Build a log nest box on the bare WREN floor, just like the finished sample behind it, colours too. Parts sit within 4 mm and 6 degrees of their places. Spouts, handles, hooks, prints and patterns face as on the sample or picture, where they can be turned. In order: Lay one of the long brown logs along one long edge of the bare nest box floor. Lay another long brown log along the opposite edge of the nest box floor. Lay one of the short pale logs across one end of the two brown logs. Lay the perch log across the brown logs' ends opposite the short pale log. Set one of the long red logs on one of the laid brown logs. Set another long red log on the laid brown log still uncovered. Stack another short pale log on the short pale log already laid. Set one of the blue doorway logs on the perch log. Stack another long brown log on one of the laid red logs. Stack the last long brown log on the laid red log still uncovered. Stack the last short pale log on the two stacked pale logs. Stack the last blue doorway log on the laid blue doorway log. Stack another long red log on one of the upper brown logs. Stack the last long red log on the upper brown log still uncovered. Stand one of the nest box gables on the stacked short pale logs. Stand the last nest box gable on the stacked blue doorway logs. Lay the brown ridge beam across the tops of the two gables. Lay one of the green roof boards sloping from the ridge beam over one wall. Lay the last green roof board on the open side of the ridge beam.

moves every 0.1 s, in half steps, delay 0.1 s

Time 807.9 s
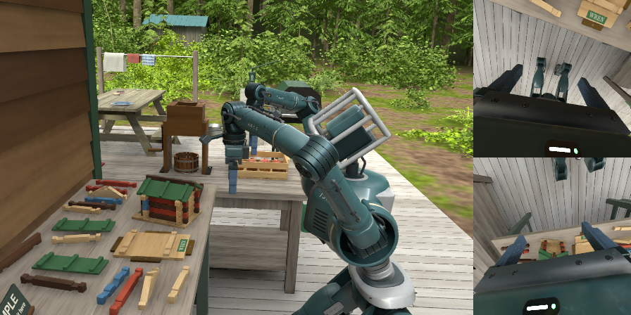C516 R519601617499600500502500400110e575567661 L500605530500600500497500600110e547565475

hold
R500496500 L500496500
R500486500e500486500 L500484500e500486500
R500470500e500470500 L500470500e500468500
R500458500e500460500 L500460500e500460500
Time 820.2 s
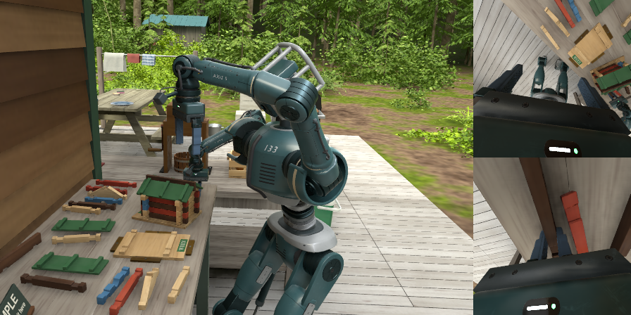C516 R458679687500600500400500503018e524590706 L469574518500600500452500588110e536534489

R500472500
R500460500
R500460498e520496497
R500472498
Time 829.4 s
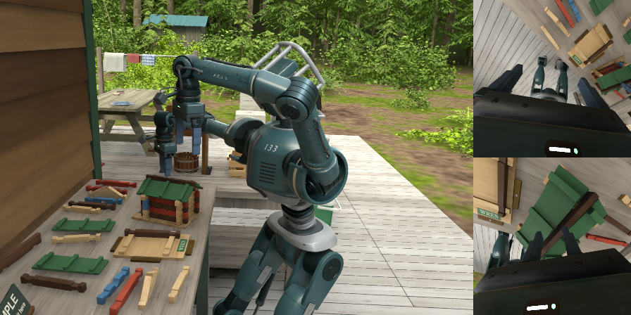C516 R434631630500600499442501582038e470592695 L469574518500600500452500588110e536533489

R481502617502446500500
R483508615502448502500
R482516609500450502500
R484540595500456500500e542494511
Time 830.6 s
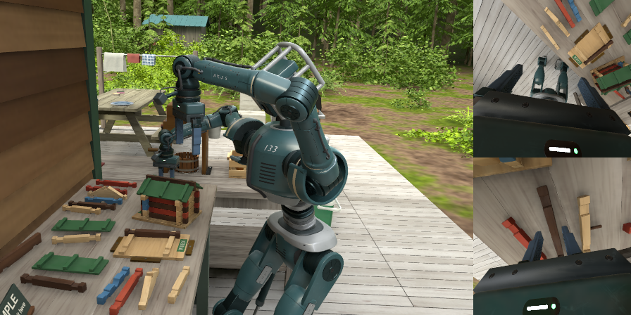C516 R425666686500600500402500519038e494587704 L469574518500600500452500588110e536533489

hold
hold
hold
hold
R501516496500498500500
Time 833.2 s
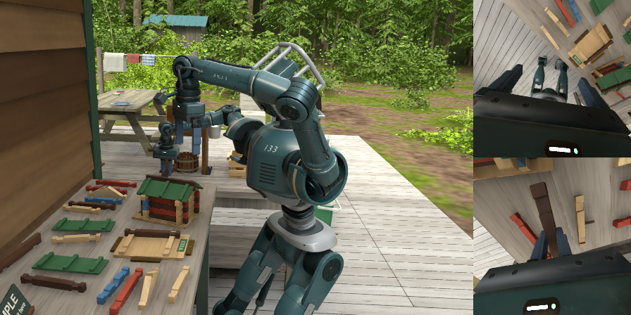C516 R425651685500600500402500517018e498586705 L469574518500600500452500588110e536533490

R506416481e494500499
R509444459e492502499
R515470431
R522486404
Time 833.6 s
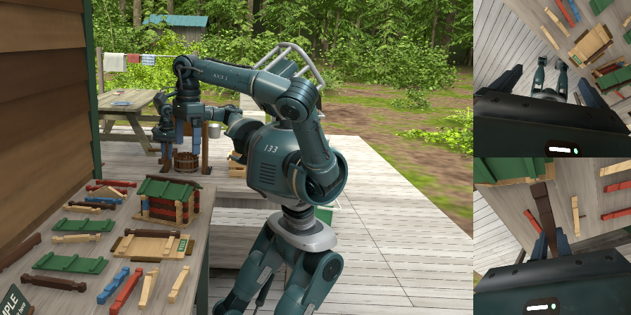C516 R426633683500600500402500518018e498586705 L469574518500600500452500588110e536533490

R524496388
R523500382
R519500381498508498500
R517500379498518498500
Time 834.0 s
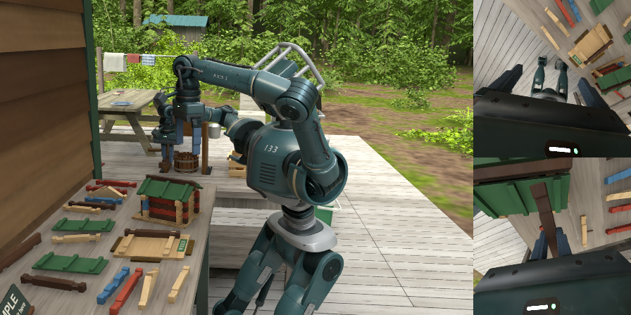C516 R432630658499600501402499518018e491587704 L469574518500600500452500588110e536533490

R512502377498532498500
R508502378500546498500
R504500378500556500500
R502500377500560500500e395530421
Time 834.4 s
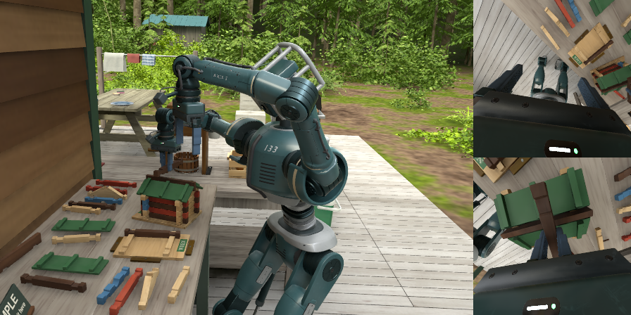C516 R435630631500600500408500540018e471593696 L469574518500600500452500588110e536533490

R498502377500560500500e401522408
R494502378500560500500
R491510380500558500500e427506403
R487526385500556498500e441500403
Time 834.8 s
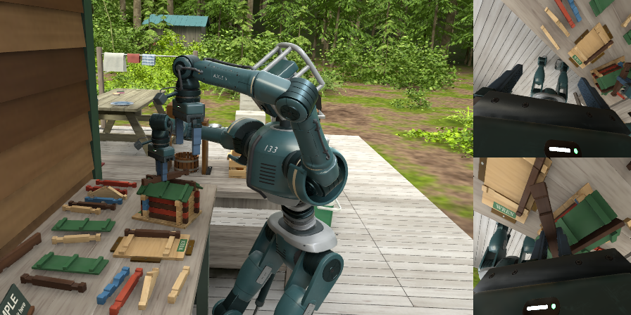C516 R434630604500600500435500576018e449598675 L469574518500600500452500588110e536534490

R484546393498554500500
R483568403500550502500
R482580412500546500500
R481584416498542500500
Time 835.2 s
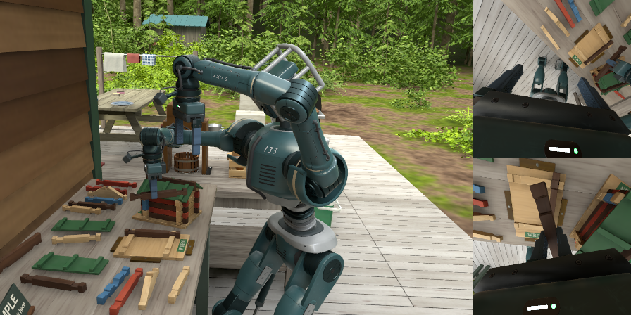C516 R432639580500600500470500595018e438601655 L469574518500600500452500588110e536534490

R479586416498536502500
R477586418500528502500
R481580434500520500500
R486570455
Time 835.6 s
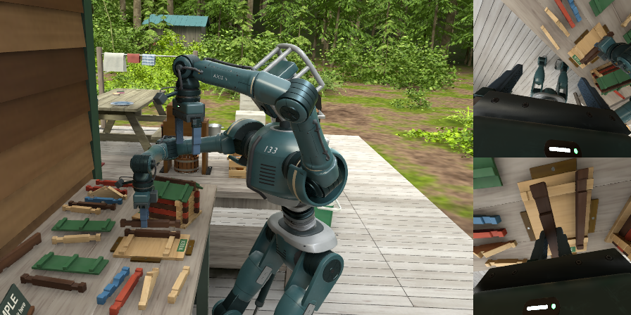C516 R427657561500600500497500600018e435609637 L469574518500600500452500588110e536534490

R491550477498504502500
R495524493
hold
hold
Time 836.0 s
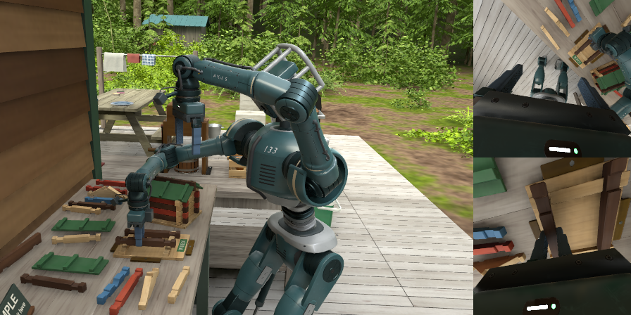C516 R425668554499600499502501600018e436614631 L469574518500600500452500588110e536534490

R498508502
R496516502
R496518501
R498514500
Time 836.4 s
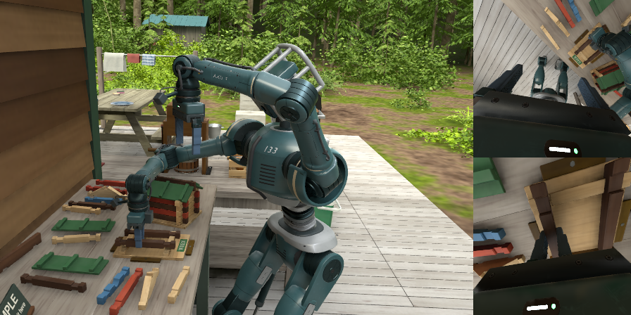C516 R425670554499600499502501600018e436615631 L469574518500600500452500588110e536534490

R500512500
R500512500
R500512500
R500512500500500502500
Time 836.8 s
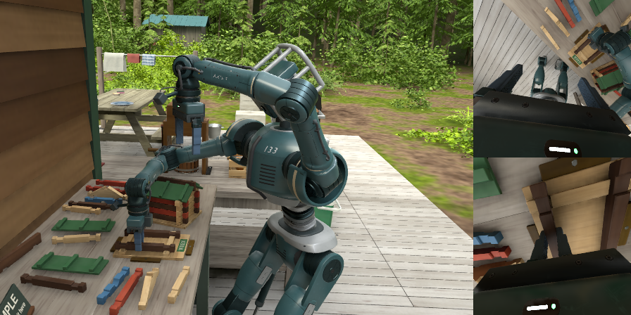C516 R425673554499600499502501600018e436616631 L469574518500600500452500588110e536534490

hold
hold
R498504500500500502520
hold
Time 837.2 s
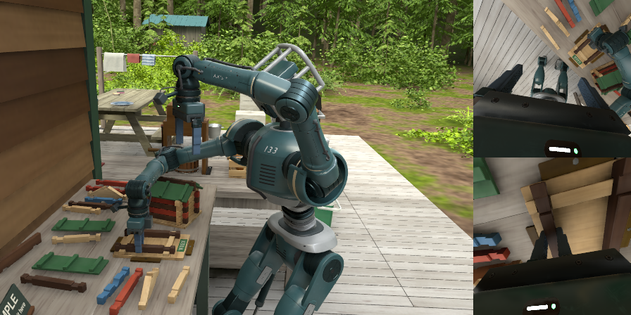C516 R425674554499600499502501600018e436617630 L469574518500600500452500588110e536534490

hold
R500500500500500500500
hold
hold
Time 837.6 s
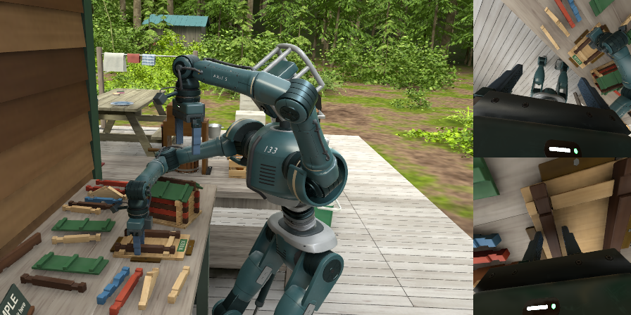C516 R425674554499600499502501600038e436617630 L469574518500600500452500588110e536534490

R500494500 L502502498
R504472498 L514508482
R507450491500496500500 L530518464
R519446475500486500500 L543534446
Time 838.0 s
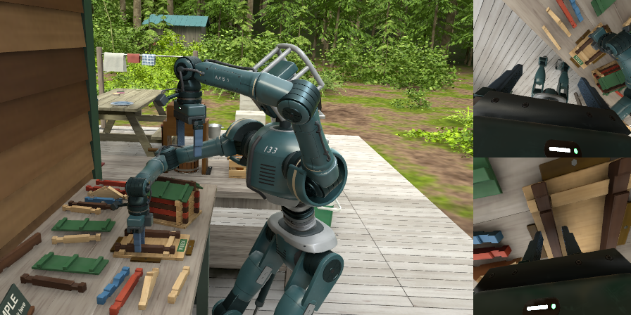C516 R425672554499600499502501600038e436616630 L470575516501600500452501588110e537535488

R535454459500476498500 L550550435e557520440
R544468450500462498500 L553560429e563526439
R545480446500450498500 L557562428e565536441
R545488446500444500500 L557562428e565544445
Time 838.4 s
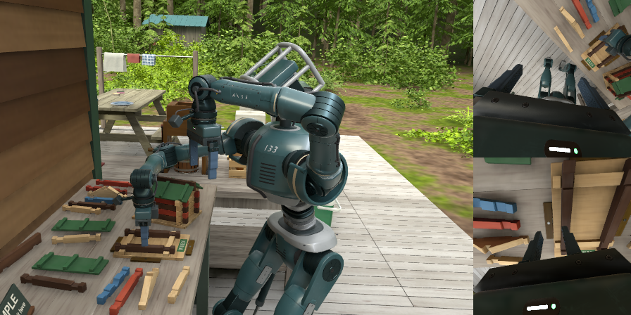C516 R433661545500600499478501598038e435611623 L482587501500600500452500588110e549539476

R546490448498442500500 L557560426
R546494448498444498500 L557560428500500500500e562570446
R544498448500444498500 L557562428
R544500448500444500500 L557562426
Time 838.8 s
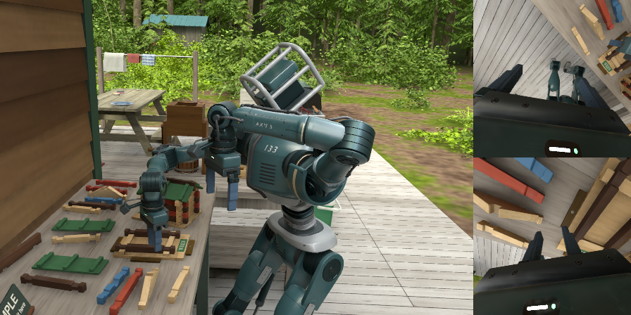C516 R443659534500600499439501579038e437610612 L495601485500600500453500588110e564552463

R546500448500444500500 L557562426
R546502448498444500500 L556562430
R544508448498444500500 L550560435
R544520448500448500500 L538556449
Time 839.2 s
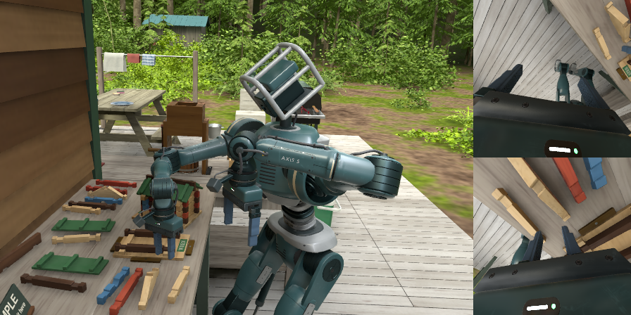C516 R453660522500600500411500545038e441609599 L507615469500600501453499588110e578569456

R544532450500456500500 L526546466
R535546461498470500500 L514526484
R525548473498484500500 L503508496
R512530486
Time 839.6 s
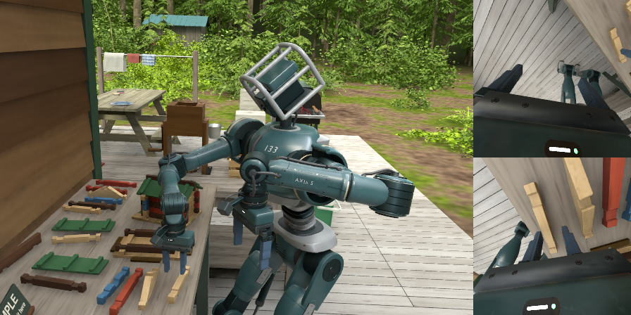C516 R462668512500600500402500518038e447611588 L512623463500600501453500588110e586579455

R503510496
hold
hold
R508508499500498500500
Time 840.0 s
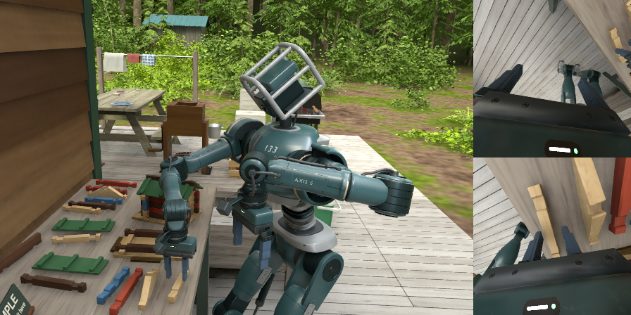C516 R463671511500600500401500517038e449613586 L512623463500600500453500588110e586578455

R514518498
R510528499500498500500
R502530500
R500520500
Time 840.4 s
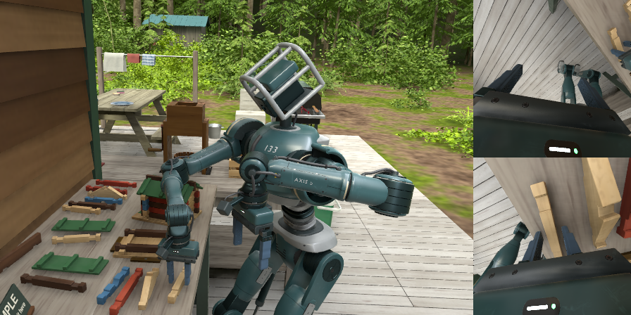C516 R465674511500600500401500515038e450615585 L512623463500600500453500588110e586578455

hold
hold
hold
R500500500500500500462
hold
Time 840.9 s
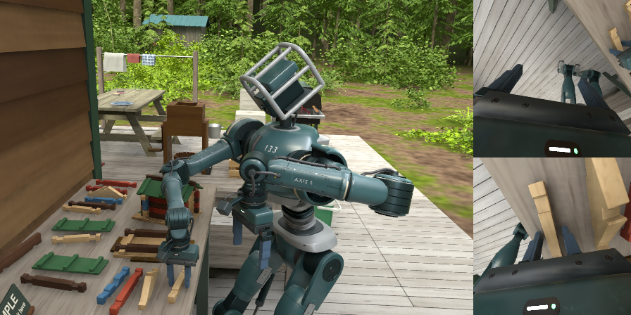C516 R465677511500600500401500515038e450616585 L512623463500600500453500588110e585578455

hold
hold
hold
hold
R498486500
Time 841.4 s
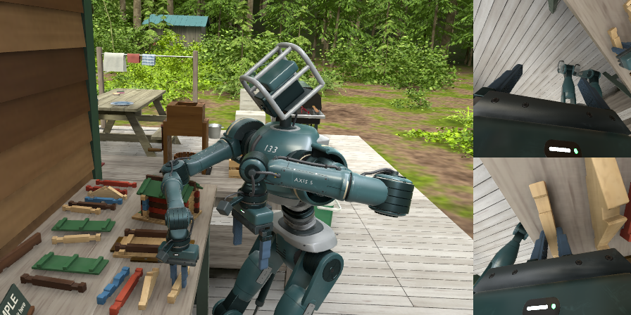C516 R465677511500600500401500515018e450616585 L512623463500600500453500588110e585578455

R495460505
R482438518
R464428537500498500500
R447434557
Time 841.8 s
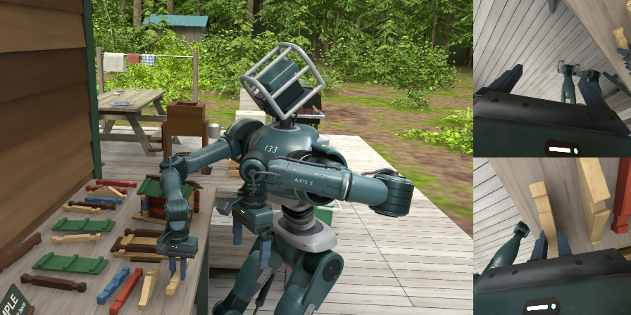C516 R464671512500600500401500515018e448612588 L512623463500600500453500588110e585578455

R435446571500496498500
R428466580500494498500
R422486587502494500500
R421498587502494500500
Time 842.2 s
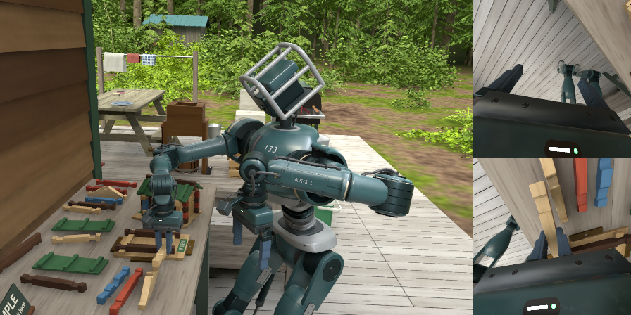C516 R449657528500600499401500512018e439607604 L512623463500600500453500588110e586578455

R421504587500492500500
R421508589500492500500
R421510589500494500500
R422512587500494500500
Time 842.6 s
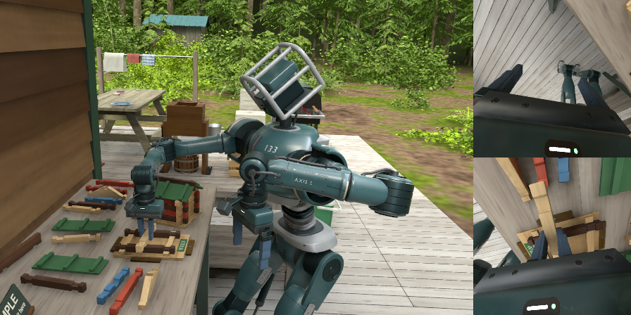C516 R431658547500600500400500506018e434606623 L512623463500600500453500588110e586578455

R426514584500494502500
R437520571
R454530552
R472528532502498500500
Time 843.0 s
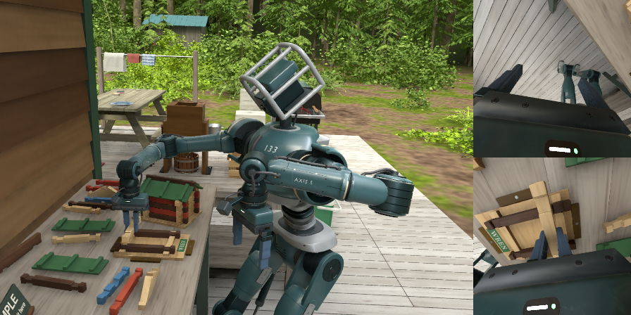C516 R415661565500600499400500503018e435606639 L512623463500600500453500588110e586578455

R487514512
hold
hold
hold
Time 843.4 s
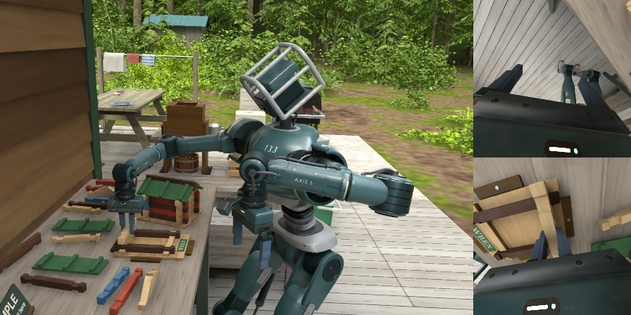C516 R411665569500600500400500502018e435607641 L512623463500600500453500588110e586578455

hold
R500508500
R500516500498500502500
R500518500
R500514500
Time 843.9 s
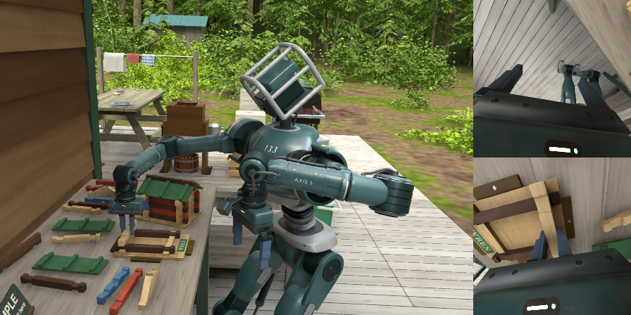C516 R411667569499600500400499502018e435608641 L512623463500600500453500588110e585578455

R500512500
R500512500
R500512500
R500512500
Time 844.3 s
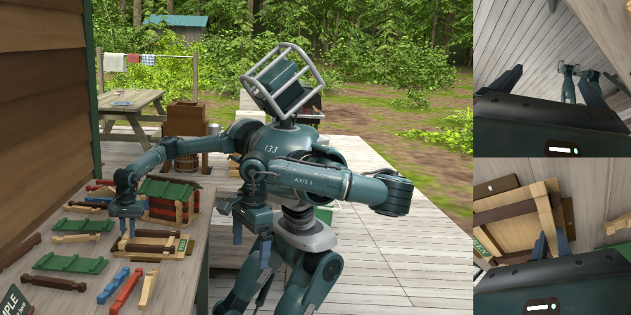C516 R411670569499600499400499502018e436609641 L512623463500600500453500588110e585578455

hold
hold
hold
R500502500500500500519
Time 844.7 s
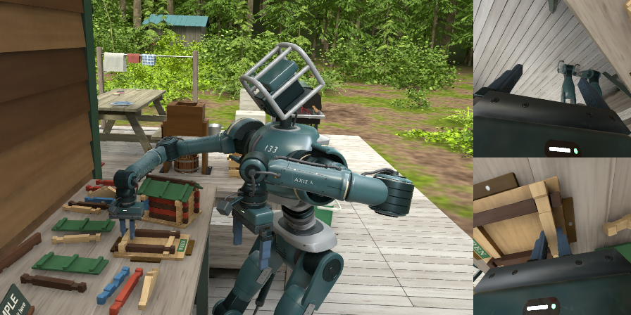C516 R411671569499600500400499502018e436610641 L512623463500600500453500588110e585578455

hold
hold
hold
R500500500
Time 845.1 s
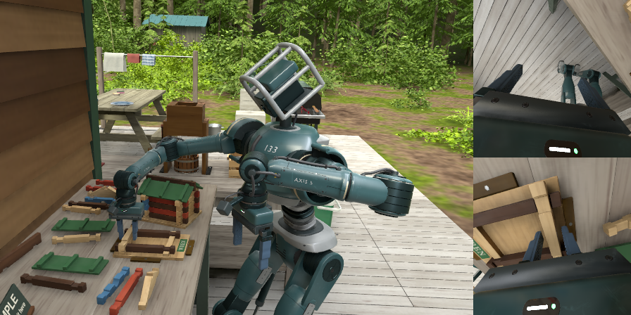C516 R411671569499600500400499502037e436610641 L512623463500600500453500588110e585578455

hold
R500484500
R500454502
R499430520500504500500
R498420547500510500500
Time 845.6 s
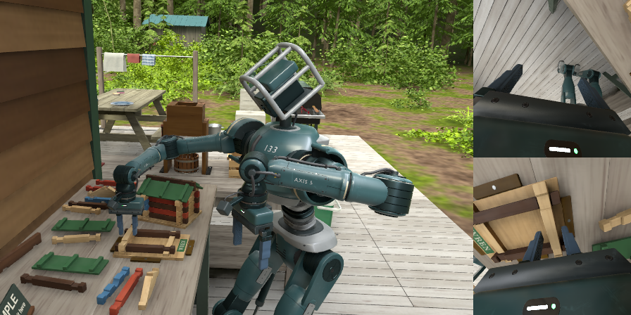C516 R411665569499600500400499502037e435608641 L512623463500600500453500588110e585578455

R499422571500522500500
R499426587500540500500
R497432589500552498500
R499440583502558498500
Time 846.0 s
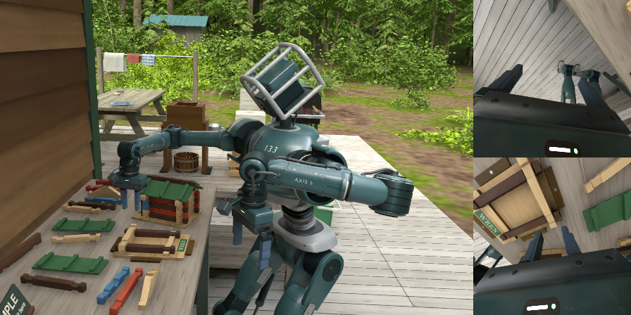C516 R411648586499600500403499525037e438601655 L512623463500600500453500588110e585578455

R500446577502560500500
R500448575502562500500
R498452575502562498500
R498462575502560498500
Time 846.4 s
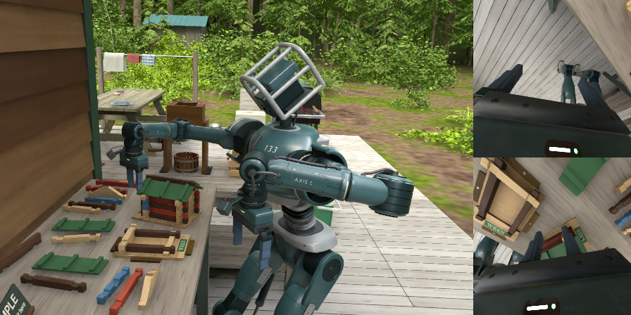C516 R411636603499600500425499566037e444597669 L512623463500600500453500588110e585578455

R499474573500560500500
R499486573500562500500
R500494575502562500500
R500498575502560500500
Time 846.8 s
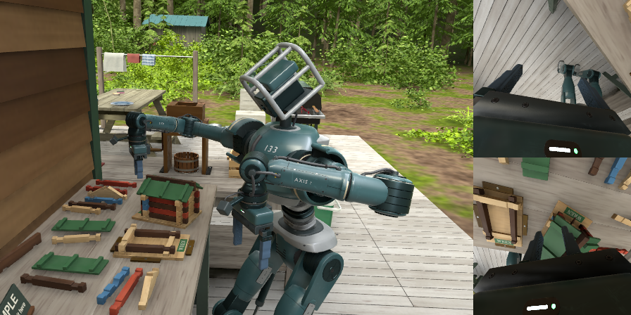C516 R410631620500600500464500593037e452595679 L512623463500600500453500588110e585578455

R500498575502560500500
R498498575502560500500
R498500575502560500500
R500502575500562500500
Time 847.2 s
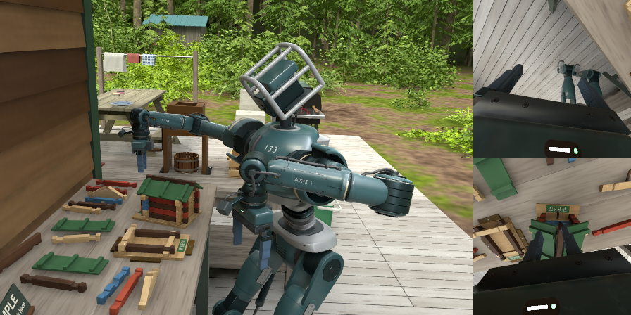C516 R410631637500600500510500600037e461594688 L512623463500600500453500588110e586578455

R499508573500562500500
R499514573502560500500
R500524575502560500500
R500534577500560500500
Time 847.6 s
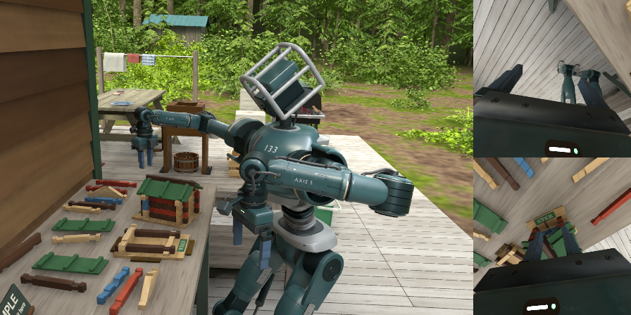C516 R410633653500600500554500584037e470594695 L512623463500600500453500588110e586578455

R500540575500560500500
R498544575502562500500
R498548575502562502500
R500550575502560502500e528502513 Le500498500
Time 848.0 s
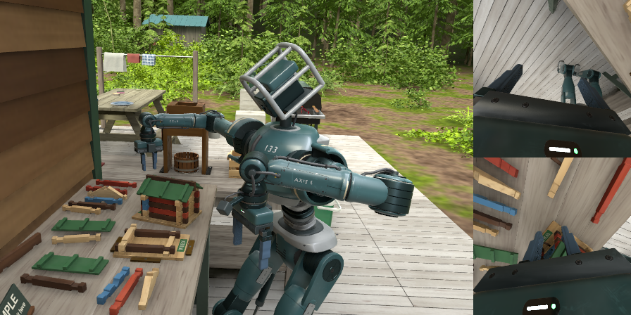C516 R409643670501600500587500549037e478592699 L512623463500600500453500588110e586578455

R500548577502560500500
R498550579500560502500
R501558587500556502500
R500562595502546500500
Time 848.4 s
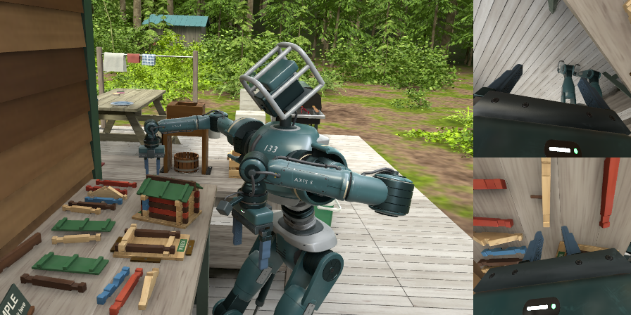C516 R409654687500600499600500505037e483592701 L512623463500600500453500588110e586578455

R499562585502534500500
R500560561502518502500
R498544534
R500520514
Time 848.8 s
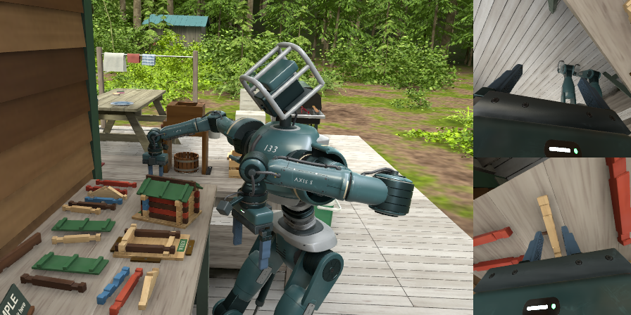C516 R409667702500600500599500484037e482592701 L512623463500600500453500588110e586578455

R500502502500500500500
hold
hold
hold
R498512496
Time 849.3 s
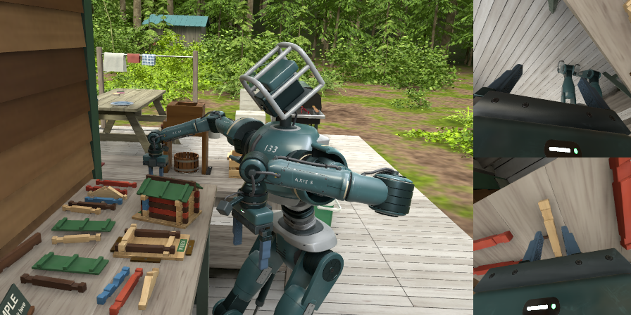C516 R409669704500600500599500483037e481592701 L512623463500600500453500588110e586578455

R495522495
R496528497
R498528498
R500524500
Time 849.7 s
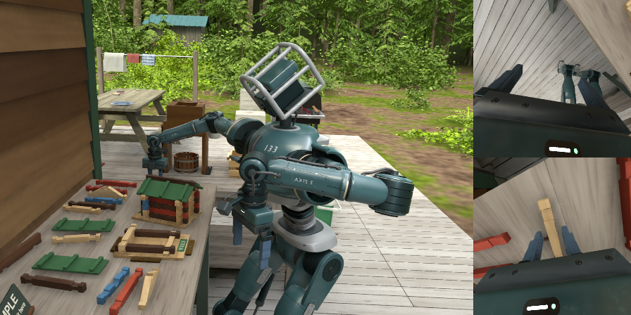C516 R408672703500600500599500483037e480593700 L512623463500600500453500588110e586578455

R500522500
R500514498
hold
hold
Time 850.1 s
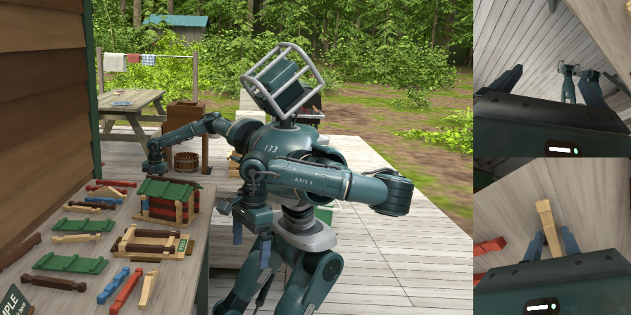C516 R408678703500600500599500483037e478594699 L512623463500600500453500588110e586578455

hold
hold
R500500500500500500463
hold
hold
